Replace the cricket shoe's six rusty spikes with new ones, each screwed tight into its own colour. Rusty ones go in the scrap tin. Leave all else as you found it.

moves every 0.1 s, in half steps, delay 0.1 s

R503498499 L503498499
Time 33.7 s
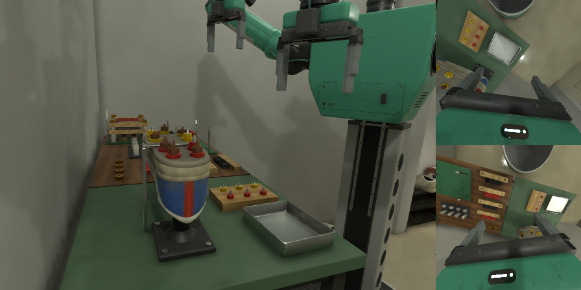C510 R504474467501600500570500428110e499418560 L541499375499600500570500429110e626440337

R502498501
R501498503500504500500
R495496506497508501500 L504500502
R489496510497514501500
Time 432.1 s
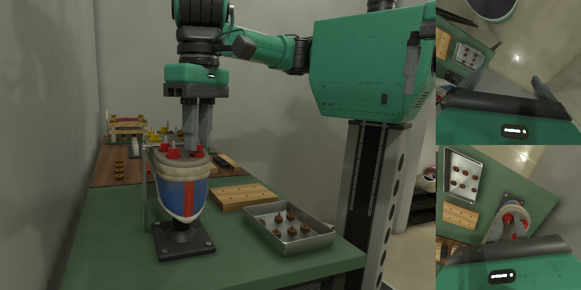C510 R494526365500600499454499411025e489464459 L587499355500600500570500429110e677446330

R500498504500380500500
R500498504499380502500
R500500504499378502500
R501498503501382503500
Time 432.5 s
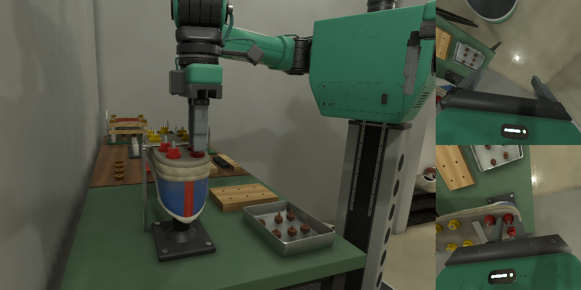C510 R494526365500600499541499409025e489465459 L587499355500600500570500429110e677446330

R499498502501396503500
R501498503500416500500
R501498503500450500500
R500498504500482500475
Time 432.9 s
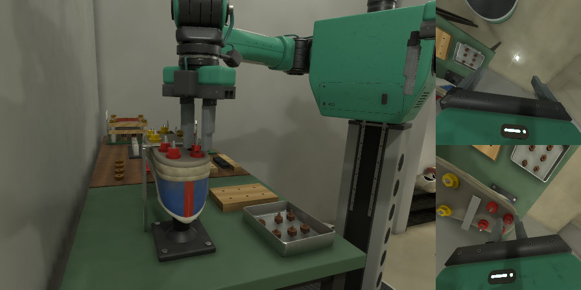C510 R494526365501600500590499457025e489466459 L587499355500600500570500429110e677446330

hold
hold
hold
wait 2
R501498503500550500500e504496495
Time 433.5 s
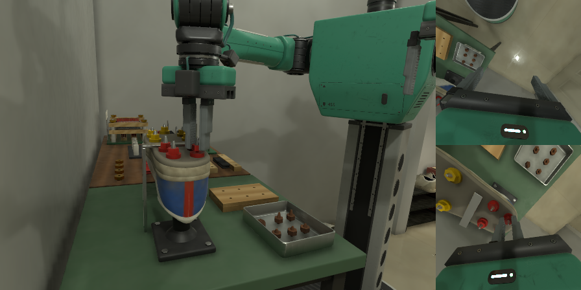C510 R494526365500600500592500460015e489466459 L587499355500600500570500429110e677446330

R501498503498600499500
R501498503498618499500
R500498504499620497500
R500498504499622497500
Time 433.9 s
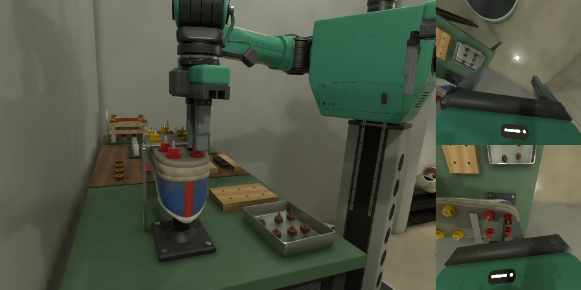C510 R494526365500600500545500411015e489465459 L587499355500600500570500429110e677446330

R500498504499622497500
R501498503499620497500e504490495
R501498503499620497500
R501498503499622497500
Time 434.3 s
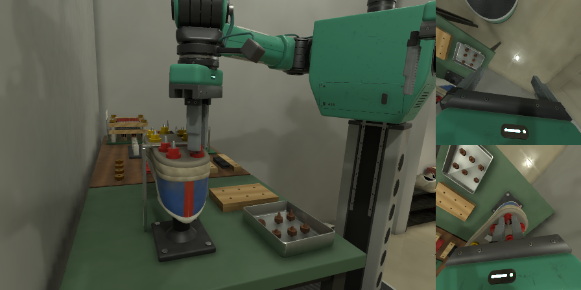C510 R494526365500600500459500409015e489464459 L587499355500600500570500429110e677446330

R501498503499622497500
R501498503501620498500
R501498503501622498500
R501498503499622497500
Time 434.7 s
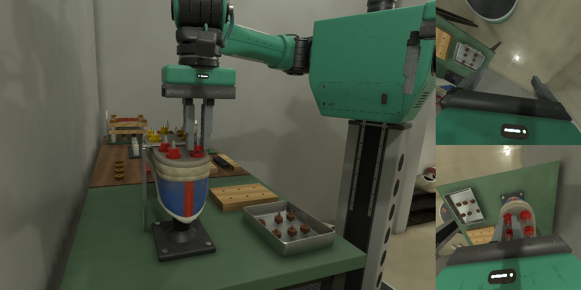C510 R494527365500600500403500476015e489462459 L587499355500600500570500429110e677446330

R501498503499620497500
R500498504501622498500
R501498503501622498500
R501498503499622497500
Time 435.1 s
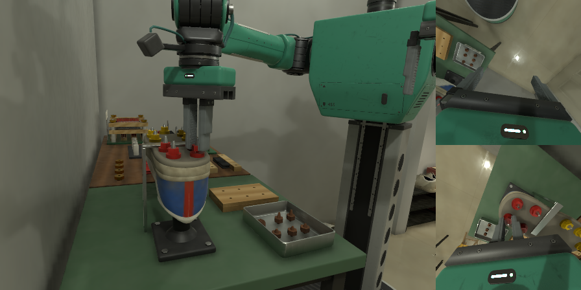C510 R494527365500600500421500561015e490461459 L587499355500600500570500429110e677446330

R501498503499620497500
R501498503499622497500e505490494
R501498503501622498500
R501498503501620498500
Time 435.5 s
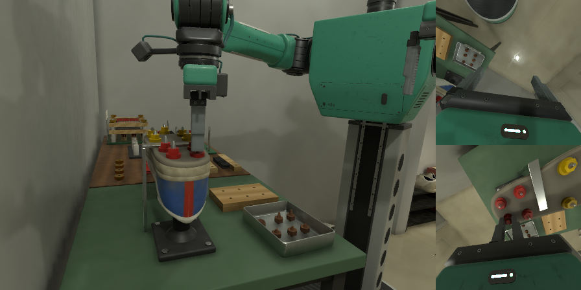C510 R494527365500600500498500600015e490459458 L587499355500600500570500429110e677446330

R501498503499618497500
R501498503499604497500
R501498503499586497510
R501498503500552500500
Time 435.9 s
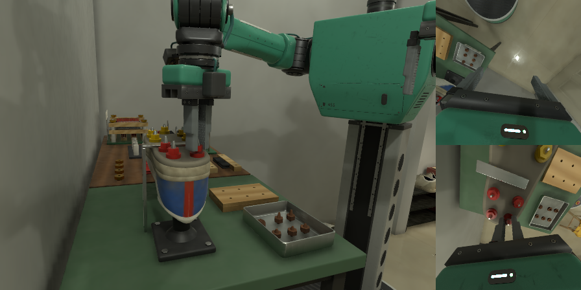C510 R494527365500600500571500570015e490457458 L587499355500600500570500429110e677446330

hold
hold
hold
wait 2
R500498504500450500500
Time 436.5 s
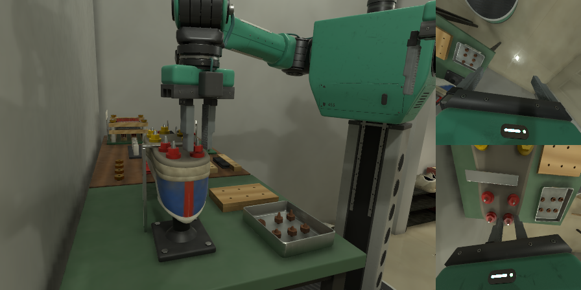C510 R494527365500600500581500559025e491457458 L587499355500600500570500429110e677446330

R500498504500400500500
R499498502499382502500
R499498502499380502500
R501498503499378502500
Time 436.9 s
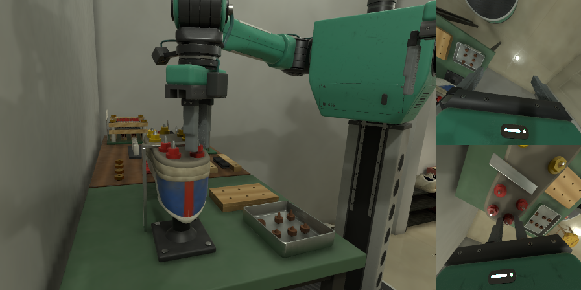C510 R494527365500600500536500593025e490459458 L587499355500600500570500429110e677446330

R500498504499380502500
R500498504499380502500
R501498503499378502500
R501498503500378500500
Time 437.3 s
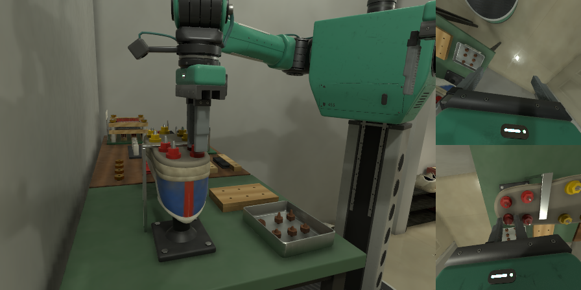C510 R494527365500600499449500586025e490461459 L587499355500600500570500429110e677446330

R501498503500378500500e503506493
R501500503499380502500
R501498503499380502500
R500498504499380502500
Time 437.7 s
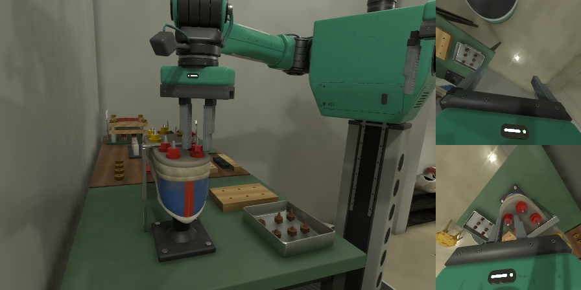C510 R494527365500600500401500514025e490462459 L587499355500600500570500429110e677446330

R500498504499380502500
R500498504499378502500
R501498503499378502500
R501498503499380502500
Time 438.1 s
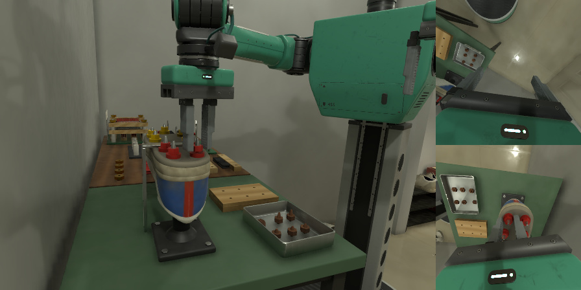C510 R494527365500600499427500431025e489464459 L587499355500600500570500429110e677446330

R501498503500380500500
R500498504502378501500
R500498504501378503500
R499498502499380502500
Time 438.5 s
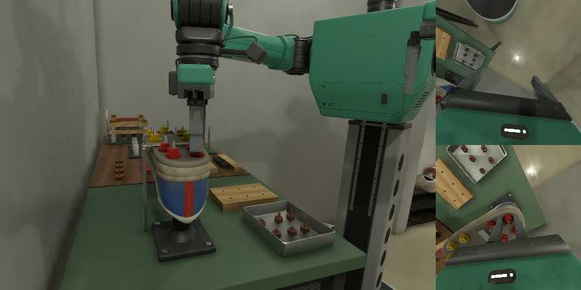C510 R494527365500600500509500400025e489465459 L587499355500600500570500429110e677446330

R499498502500382500500
R501498503500396500500
R501498503499416502500e503498499
R500498504499450502500
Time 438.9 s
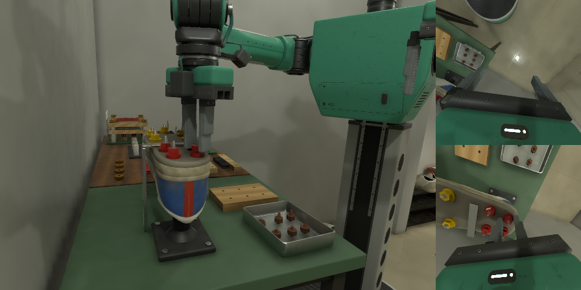C510 R494527365501600500580499441025e489466459 L587499355500600500570500429110e677446330

R500498504500482500475
hold
R499498502
hold
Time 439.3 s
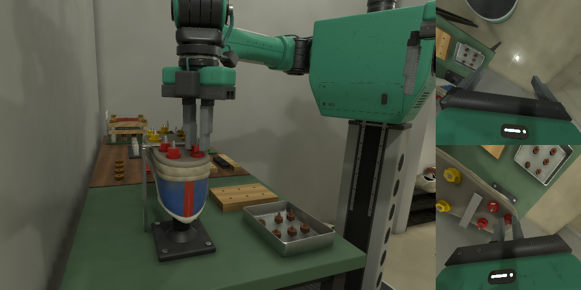C510 R494527365501600500592499460015e489466459 L587499355500600500570500429110e677446330

hold
hold
R499498502500550500500
R499498502500600500500
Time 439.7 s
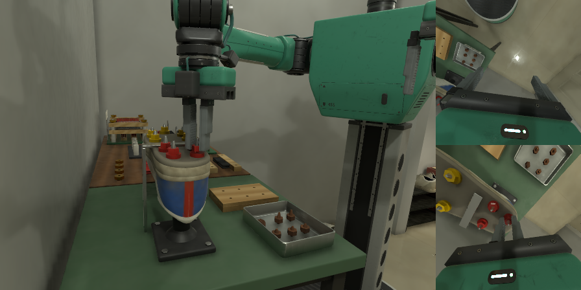C510 R494527365500600500590500456015e489466459 L587499355500600500570500429110e677446330

R499498502498620499500
R499498502498622499500
R499498502499622497500
R498498504499624497500
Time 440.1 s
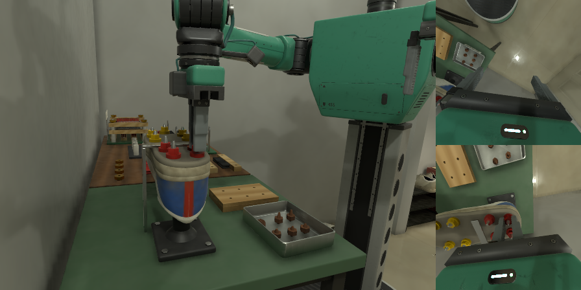C510 R494527365500600500524500403015e489465459 L587499355500600500570500429110e677446330

R498498504498622499500
R498498504500622500500e504494497
R498498504501624498500
R500498504498624499500
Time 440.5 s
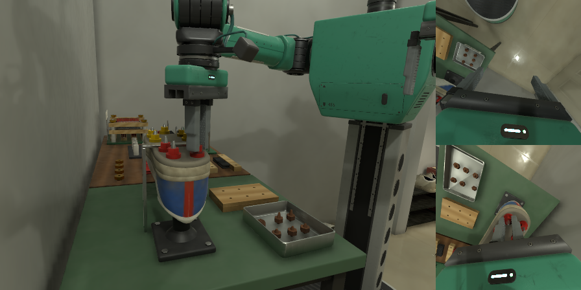C510 R494527365500600500439500420015e489464459 L587499355500600500570500429110e677446330

R500498504498622499500
R500498504501620498500
R500498504501620498500e506490492
R500498504501622498500
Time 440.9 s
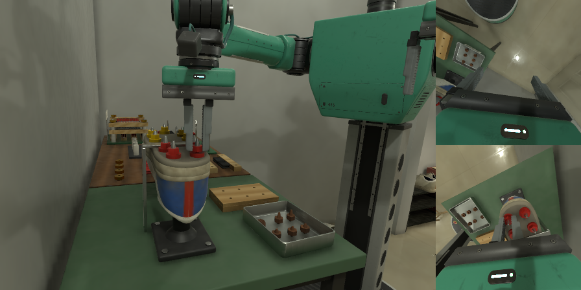C510 R494527365500600500400500499015e489463459 L587499355500600500570500429110e677446330

R500498504501620498500
R500498504501620498500
R501498503499622497500
R501498503499622497500
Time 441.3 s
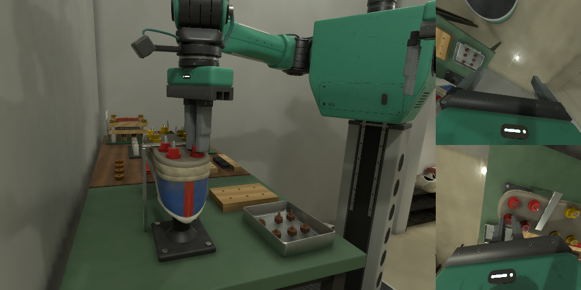C510 R494527365500600500436500577015e490461459 L587499355500600500570500429110e677446330

R501498503499620497500
R501498503499622497500
R501498503499620497500
R501498503499618497500
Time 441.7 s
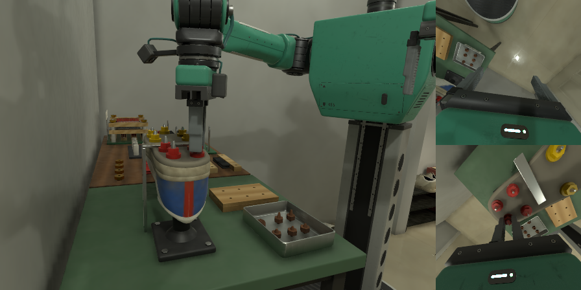C510 R494527365500600500521500598015e490460459 L587499355500600500570500429110e677446330

R501498503501606498500
R501498503501584498510
R501498503498550499500
hold
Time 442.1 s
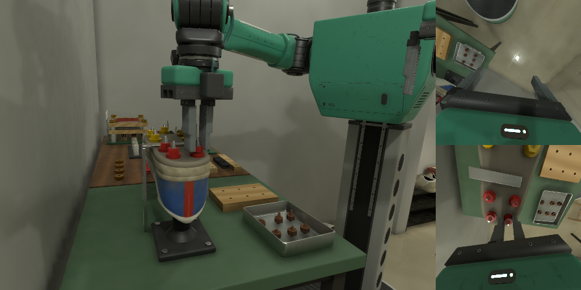C510 R494527365500600500579500561025e490458458 L587499355500600500570500429110e677446330

hold
hold
hold
R501498503500450500500e504502491
R501498503500400500500
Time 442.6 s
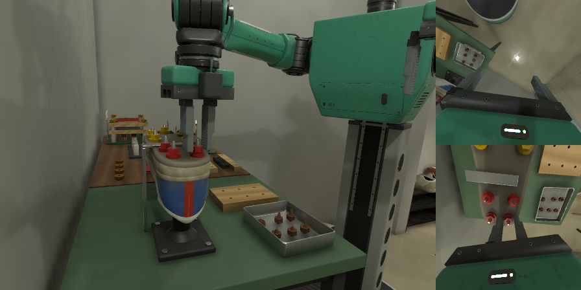C510 R494527365500600499579500562025e490458458 L587499355500600500570500429110e677446330

R500498504499380502500
R498498504499380502500
R499498502499380502500
R501498503499380502500
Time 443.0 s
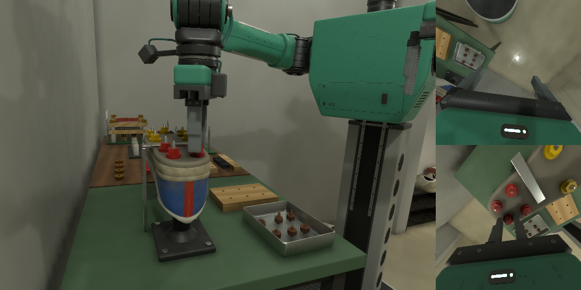C510 R494527365501600499503501600025e490459459 L587499355500600500570500429110e677446330

R500498504499378502500
R500498504499378502500
R501500503499378502500
R501498503499380502500
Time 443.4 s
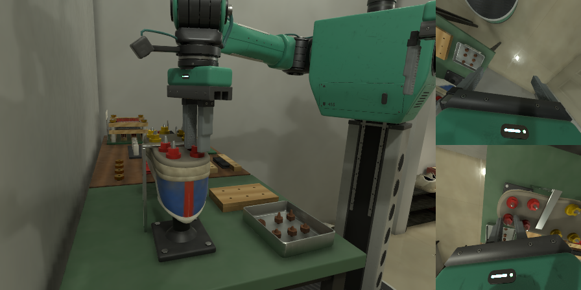C510 R494527365501600500424501564025e489461459 L587499355500600500570500429110e677446330

R501498503499380502500
R500498504499380502500
R500498504499378502500
R501498503499380502500
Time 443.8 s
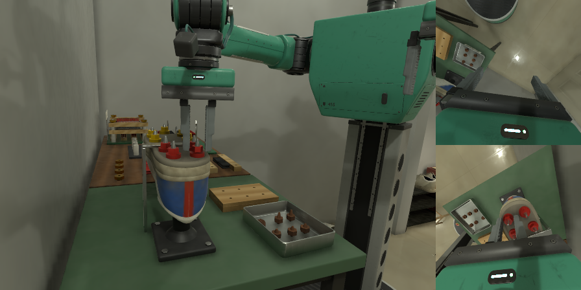C510 R494527365500600499402500481025e489463459 L587499355500600500570500429110e677446330

R501498503499380502500
R501498503499378502500e503502493
R501498503500378500500
R501498503501378503500
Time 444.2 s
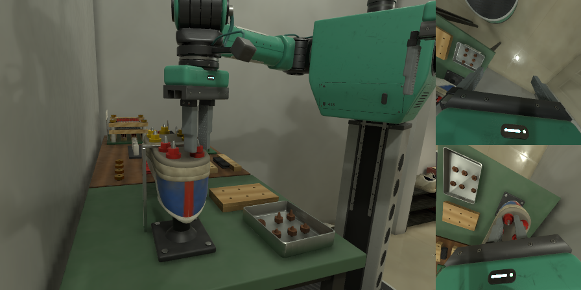C510 R494527365500600499454499411025e489464459 L587499355500600500570500429110e677446330

R498500504499380502500
R500498504500380500500
R500498504500378500500
R501498503499380502500
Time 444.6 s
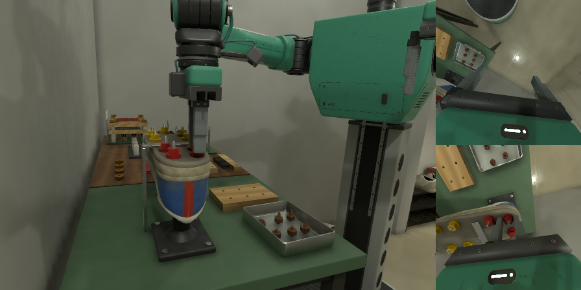C510 R494527365501600500540499408025e489465459 L587499355500600500570500429110e677446330

R499498502499396502500
R499498502499416502500
R500498504499450502500
R500498504500482500475
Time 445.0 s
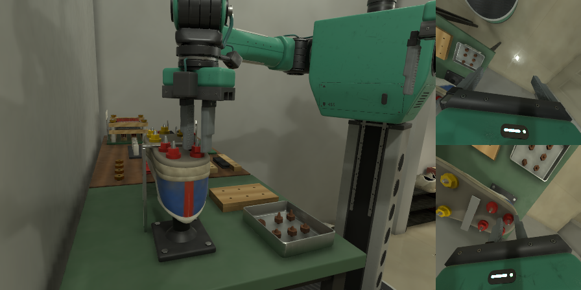C510 R494527365500600499590499456025e489466459 L587499355500600500570500429110e677446330

hold
hold
hold
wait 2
R501498503500550500500
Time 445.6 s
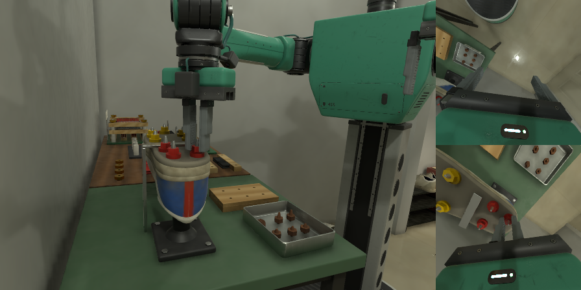C510 R494527365501600499591499459015e489467459 L587499355500600500570500429110e677446330

R501498503500600500500
R501498503500620500500e504494495
R501498503501620498500
R500498504501620498500
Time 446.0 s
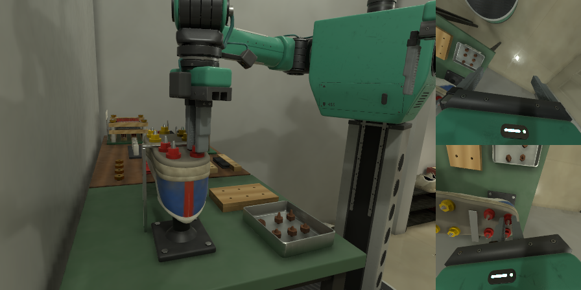C510 R494527365500600499554500416015e489466459 L587499355500600500570500429110e677446330

R500498504499620497500
R500498504499622497500
R501498503499622497500
R501498503499620497500e504490495
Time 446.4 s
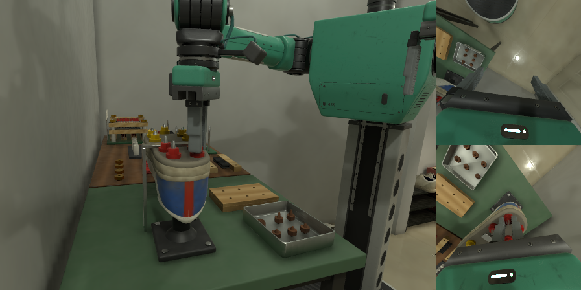C510 R494527365500600500468500405015e489465459 L587499355500600500570500429110e677446330

R501498503499620497500
R501498503500622500500
R501498503501622498500
R501498503499622497500
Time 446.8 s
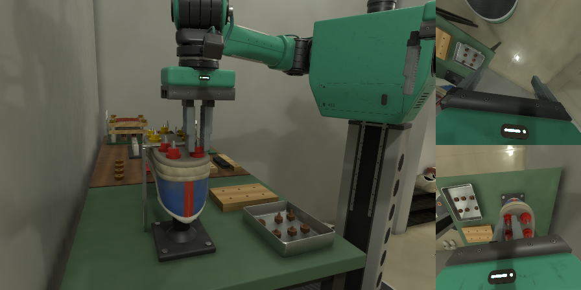C510 R494527365500600500406500466015e489463459 L587499355500600500570500429110e677446330

R500498504501622498500
R500498504501620498500
R501498503499622497500
R501498503499622497500
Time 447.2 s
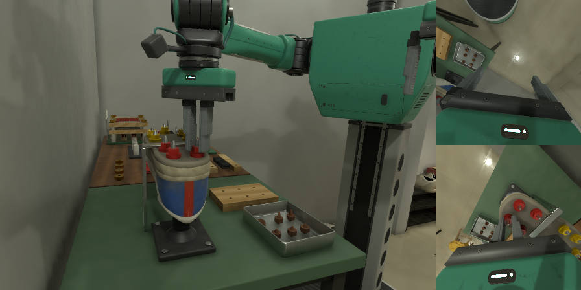C510 R494527365500600500415500552015e490462459 L587499355500600500570500429110e677446330

R501498503499622497500
R501498503501620498500
R501498503501620498500
R501498503499622497500
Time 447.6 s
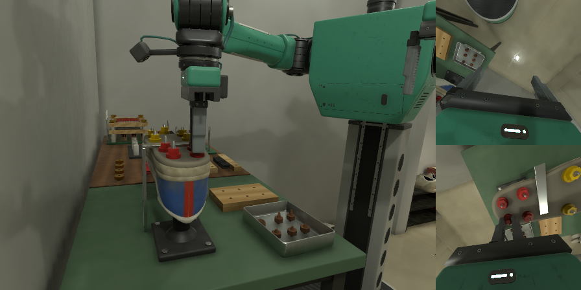C510 R494527365500600500488500599015e490460458 L587499355500600500570500429110e677446330

R501498503499620497500
R501498503499604497500
R501498503498584499510
R501498503500550500500e505494494
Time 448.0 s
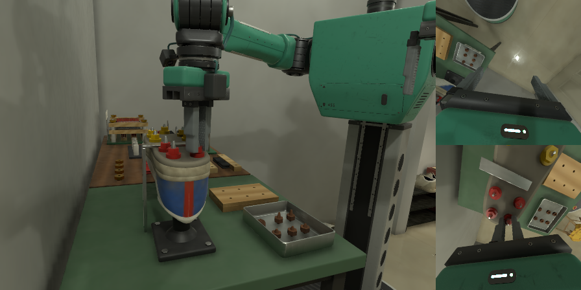C510 R494527365500600500566500575015e490459458 L587499355500600500570500429110e677446330

hold
hold
hold
hold
